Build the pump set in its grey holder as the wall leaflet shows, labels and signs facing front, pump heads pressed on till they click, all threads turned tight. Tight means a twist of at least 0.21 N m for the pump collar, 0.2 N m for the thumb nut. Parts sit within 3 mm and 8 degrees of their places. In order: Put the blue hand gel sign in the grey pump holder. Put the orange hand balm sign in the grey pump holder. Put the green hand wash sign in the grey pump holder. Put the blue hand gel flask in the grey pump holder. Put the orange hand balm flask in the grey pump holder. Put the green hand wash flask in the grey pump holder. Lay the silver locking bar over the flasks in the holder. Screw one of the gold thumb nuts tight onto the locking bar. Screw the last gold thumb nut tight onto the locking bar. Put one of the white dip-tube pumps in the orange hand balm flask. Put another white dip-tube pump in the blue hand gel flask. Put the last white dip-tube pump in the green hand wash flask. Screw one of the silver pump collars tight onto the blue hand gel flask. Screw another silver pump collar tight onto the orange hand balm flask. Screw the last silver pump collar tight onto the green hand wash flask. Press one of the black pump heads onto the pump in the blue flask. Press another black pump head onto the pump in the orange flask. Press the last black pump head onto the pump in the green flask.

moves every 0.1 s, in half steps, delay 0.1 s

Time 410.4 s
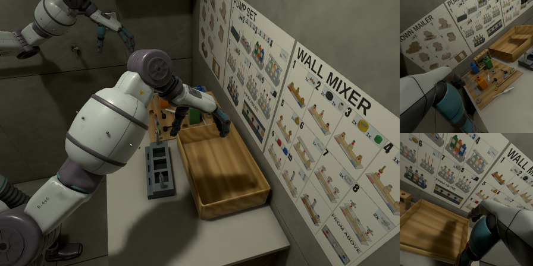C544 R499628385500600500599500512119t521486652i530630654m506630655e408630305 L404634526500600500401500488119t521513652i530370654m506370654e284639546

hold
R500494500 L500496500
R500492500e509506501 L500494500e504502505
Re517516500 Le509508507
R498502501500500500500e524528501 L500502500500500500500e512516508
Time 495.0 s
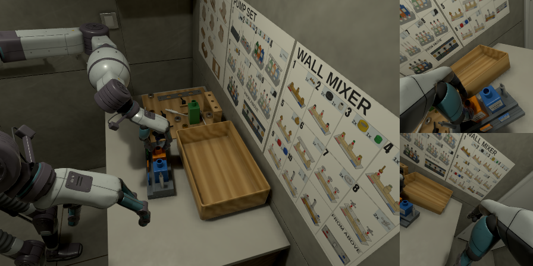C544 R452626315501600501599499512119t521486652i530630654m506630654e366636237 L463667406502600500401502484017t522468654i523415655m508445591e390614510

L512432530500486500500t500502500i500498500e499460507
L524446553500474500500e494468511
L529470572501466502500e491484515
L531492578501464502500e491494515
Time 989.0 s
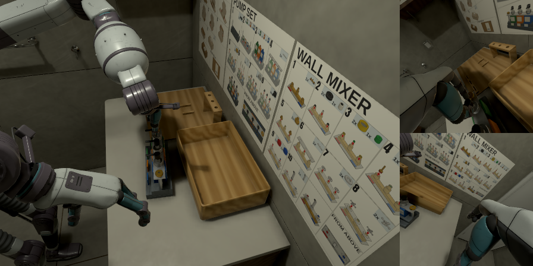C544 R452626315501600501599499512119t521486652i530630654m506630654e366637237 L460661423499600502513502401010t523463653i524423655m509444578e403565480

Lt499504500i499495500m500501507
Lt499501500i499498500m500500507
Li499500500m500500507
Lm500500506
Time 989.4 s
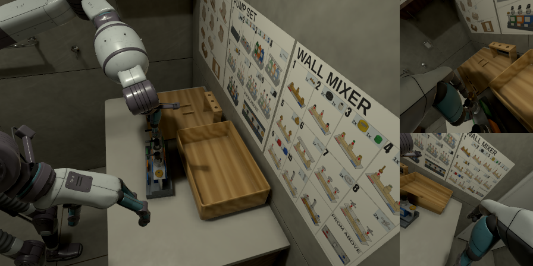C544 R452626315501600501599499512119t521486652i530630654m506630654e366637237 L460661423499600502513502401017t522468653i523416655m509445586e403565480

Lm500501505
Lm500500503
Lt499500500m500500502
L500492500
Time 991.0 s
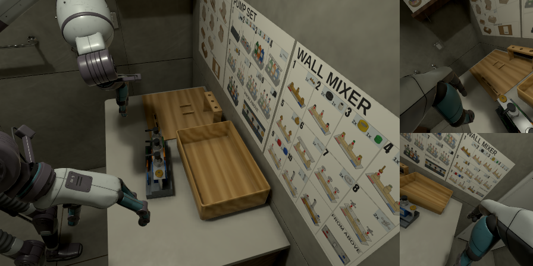C544 R452626315501600501599499512119t521486652i530630654m506630654e366637237 L430640429501600502513502401027t521474653i522409655m509446593e385538490

L457490511t500504500i499496500
L475496508t500501500i500499500
L490498502t501505500i500496500
L497500499t501506500i500495500
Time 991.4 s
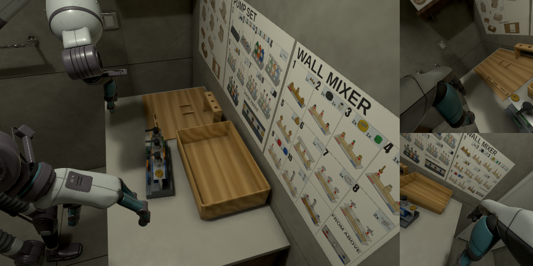C544 R452626315501600501599499512119t521486652i530630654m506630654e366637237 L423639431500600502513502401031t521477653i522406655m509446593e383537493

hold
Lt500503500
hold
hold
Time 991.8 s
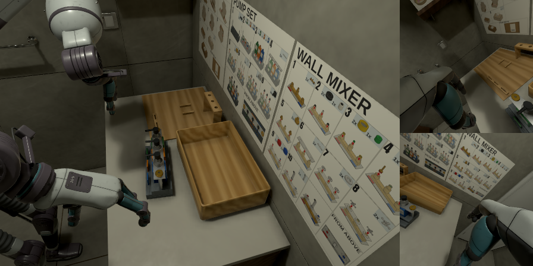C544 R452626315501600501599499512119t521486652i530630654m506630654e366637237 L423639430500600502513502401038t522482653i521402655m509446593e383537493

hold
hold
hold
hold
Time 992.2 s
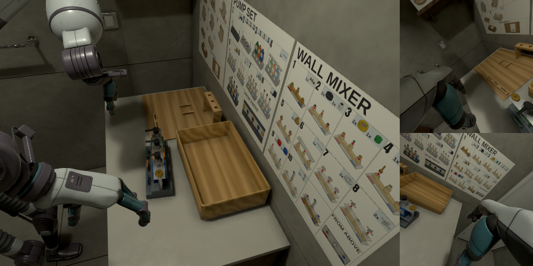C544 R452626315501600501599499512119t521486652i530630654m506630654e366637237 L423639430500600502513502401038t522482653i521402655m509446593e383537493

hold
hold
hold
hold
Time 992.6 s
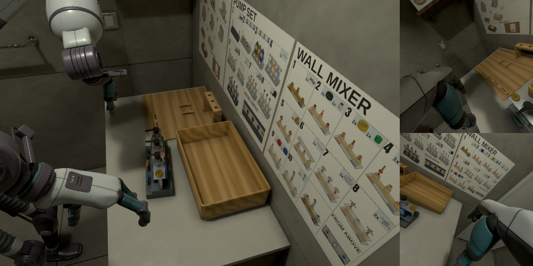C544 R452626315501600501599499512119t521486652i530630654m506630654e366637237 L423639430500600502513502401038t522482653i521402655m509446593e383537493

done
